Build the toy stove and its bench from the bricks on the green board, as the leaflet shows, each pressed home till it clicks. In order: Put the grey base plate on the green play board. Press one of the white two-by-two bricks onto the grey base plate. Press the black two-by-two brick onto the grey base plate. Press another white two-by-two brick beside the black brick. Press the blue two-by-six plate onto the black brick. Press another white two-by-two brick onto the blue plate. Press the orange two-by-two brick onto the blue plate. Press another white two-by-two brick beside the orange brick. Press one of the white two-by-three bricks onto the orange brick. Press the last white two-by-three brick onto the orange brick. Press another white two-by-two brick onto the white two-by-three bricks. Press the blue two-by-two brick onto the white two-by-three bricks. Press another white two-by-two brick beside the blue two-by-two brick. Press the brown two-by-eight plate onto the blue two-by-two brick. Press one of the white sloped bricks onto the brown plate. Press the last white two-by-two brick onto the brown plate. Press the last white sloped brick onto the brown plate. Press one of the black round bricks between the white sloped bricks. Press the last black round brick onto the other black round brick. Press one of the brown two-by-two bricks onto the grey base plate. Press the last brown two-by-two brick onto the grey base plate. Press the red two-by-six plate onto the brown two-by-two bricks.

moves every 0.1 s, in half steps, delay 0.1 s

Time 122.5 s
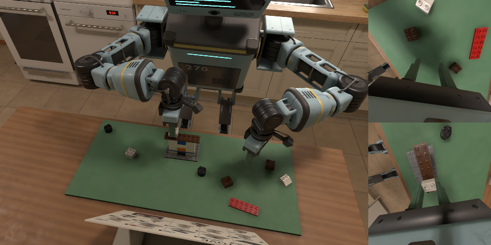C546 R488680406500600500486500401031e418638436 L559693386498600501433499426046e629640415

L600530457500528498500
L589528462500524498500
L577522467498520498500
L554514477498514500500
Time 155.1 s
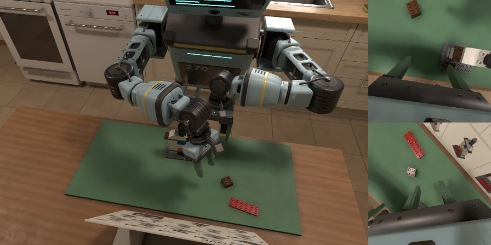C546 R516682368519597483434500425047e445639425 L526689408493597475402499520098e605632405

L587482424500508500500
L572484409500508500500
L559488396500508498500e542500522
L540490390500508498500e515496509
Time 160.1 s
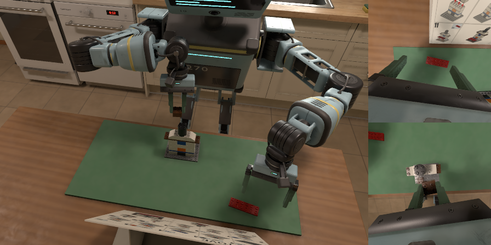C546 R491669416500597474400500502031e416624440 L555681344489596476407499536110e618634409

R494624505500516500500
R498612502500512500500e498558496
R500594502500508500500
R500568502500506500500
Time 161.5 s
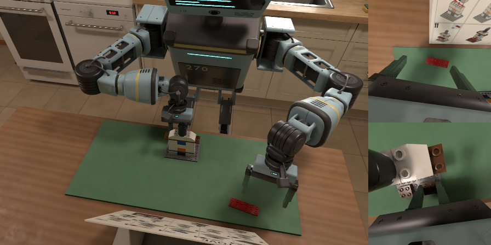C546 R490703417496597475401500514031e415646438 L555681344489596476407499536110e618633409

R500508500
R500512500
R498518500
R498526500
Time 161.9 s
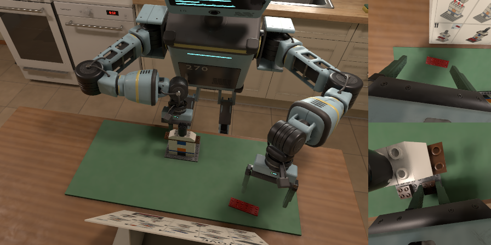C546 R490704417496597475401500514031e415646438 L555681344489596476407499536110e618633409

R498526500
R498516500
R498506500
R498502500
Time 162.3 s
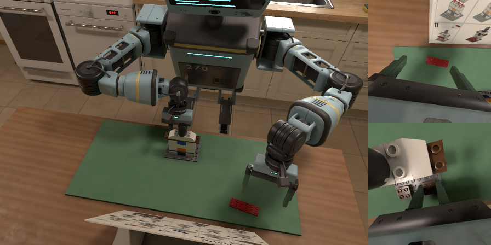C546 R490705417496596473401500514031e415647438 L555681344489596476407499536110e618633409

hold
R500502500502502500500
hold
hold
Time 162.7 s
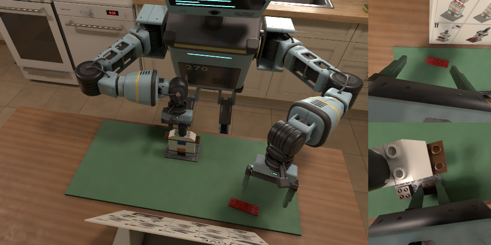C546 R490705417496597474401500514031e415647438 L555681344489596476407499536110e618633409

R500502500502500500516 L492514505
L485530509
L477548514
R498498502500500500500 L473556517
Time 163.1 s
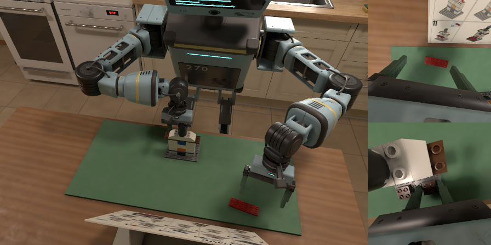C546 R490705417496597475401500515047e415647438 L554685345489596476407499536110e618635409

R495488511e494486503 L471560517
R488474521 L473554515
R478466524504500500500 L481540514
R464464519508500499500 L489524509
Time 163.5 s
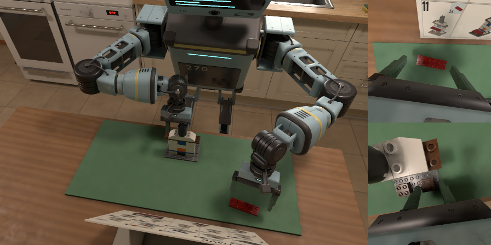C546 R489703420496597475401500514047e414645439 L548697348489596476407499536110e615640408

R440466506514500499500 L494512503
R419472491518500496500
R407482474520500496500
R404492465520500498500e451490557
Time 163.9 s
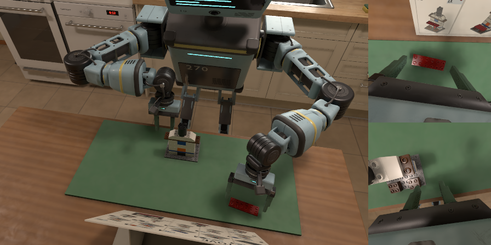C546 R476695421498599484401500515047e402641449 L546700349489596476407499536110e615642408

R416498462518500498500
R428500464516500499500
R449500475510500499500
R468500483506500499500
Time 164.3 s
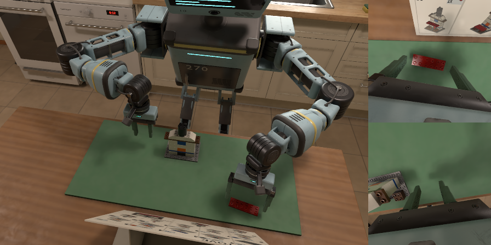C546 R458694413500600498401500514047e394640459 L546700349489596476407499536110e615642408

R485502493
hold
R500500500
hold
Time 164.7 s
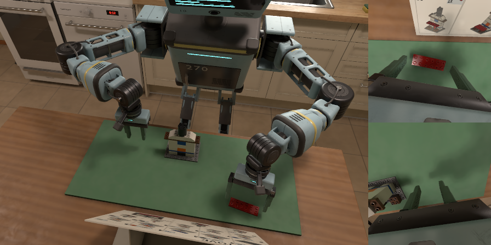C546 R453694411500600501401500514047e393641460 L546700349489596476407499536110e615642408

L500502500
L500516500
L500530500
L498534500
L498530500
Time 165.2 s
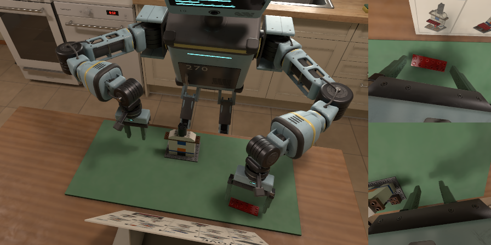C546 R453694411500600500401500515047e393640460 L546703349489596476407499536110e614643408

L500518502
hold
hold
L500500500502500500470
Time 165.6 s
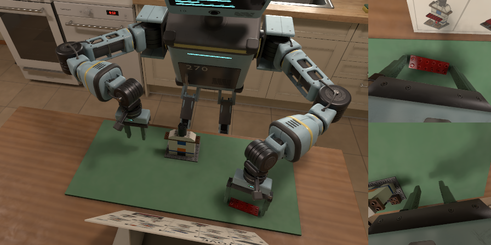C546 R454694411500600500401500515047e393640460 L546707349489596476407499536110e614645408

hold
hold
hold
hold
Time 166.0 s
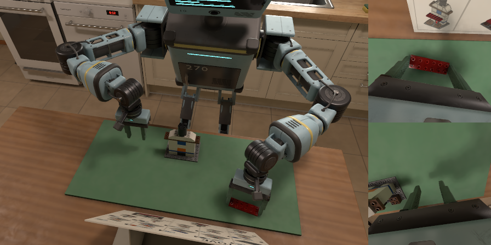C546 R454694411500600500401500515047e393640460 L546707349490597476407499536095e614645408

hold
L500486500
L496468504
L484448520500498500500e502468500
L469438539500496500500
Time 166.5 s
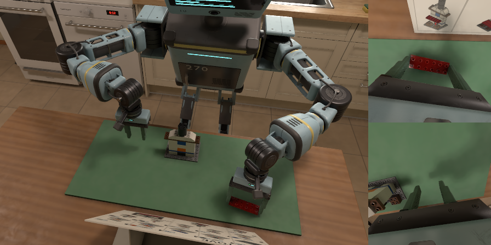C546 R454694411500600500401500515047e393640460 L546705349489597476407499536095e614644408

L455434558500496500500
L445434573500496500500
L439438582500494500500
L437440582502494500500
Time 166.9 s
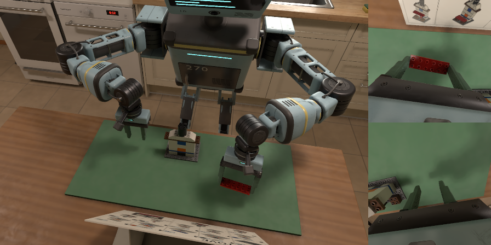C546 R454694411500600500401500515047e393641460 L537690362490596476406499533095e613636407

L439440580502494500500
L437440580500494500500
L437440582500494500500e449454497
L439440582502494500500
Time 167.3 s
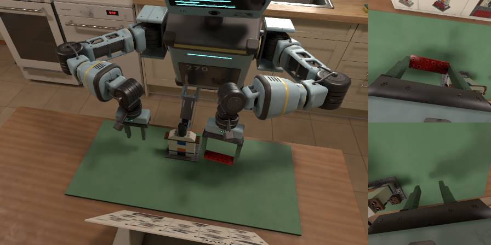C546 R454694411500600500401500515047e393641460 L523677380491597475404499528095e604628406

L439440580502494500500
L437440580500494500500
L441444576500494500500
L446454571
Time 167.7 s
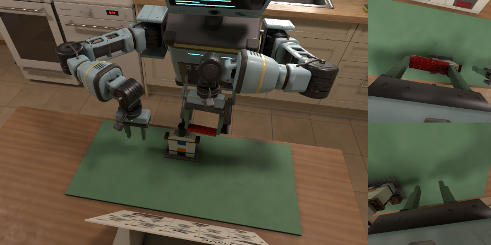C546 R454694411500600501401500515047e393640460 L510664398493597475403499524095e590618406

L457482558500496500500
L466518543
L475564532502496500500
L482598524502496502500e473538492
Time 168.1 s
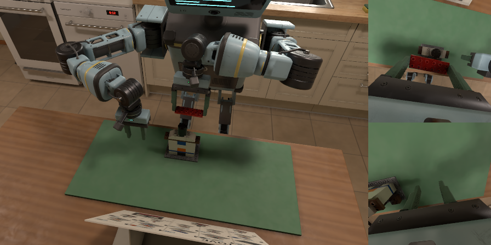C546 R454694411500600500401500515047e393640460 L500660411494597475402500521095e578614408

L490612517500496502500
L495614511500496500500
L497604506500496500500
L498588504
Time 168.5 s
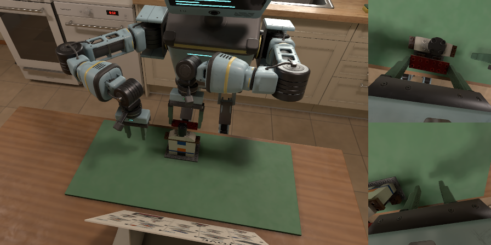C546 R454694411500600500401500515047e393641460 L497683415495597476402499517095e574624406

L500562502500498500500
L500540500
L500520500
hold
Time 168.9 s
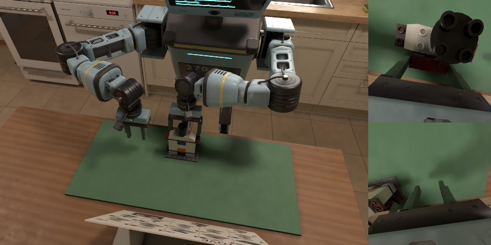C546 R454694411500600500401500515047e393640460 L497698416496597476401499515095e572632405

hold
hold
L500502500
L500506500
L500508500
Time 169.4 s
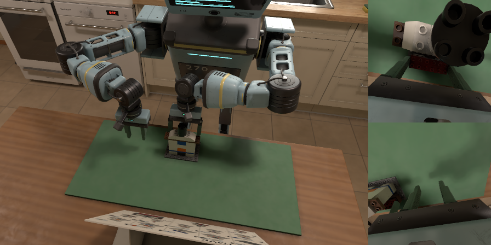C546 R454694411500600500401500515047e393641460 L497699416496597476401499515095e572633405

L500506500
L500506500
L500508500
L500516500
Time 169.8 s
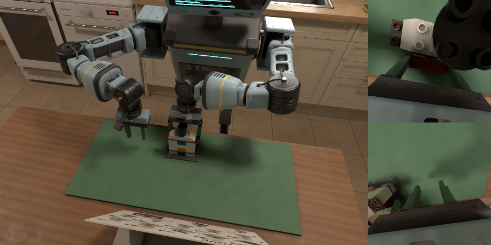C546 R454694411500600500401500515047e393641460 L497700416496597476401499515095e572634405

L500524502
L500534502
L500536502
L500520502
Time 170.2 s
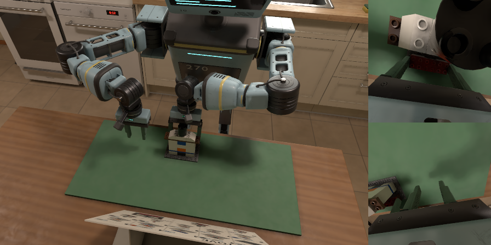C546 R454694411500600500401500514047e393640460 L497701416495597474401499515095e571634405

L500504500
L500498500
hold
hold
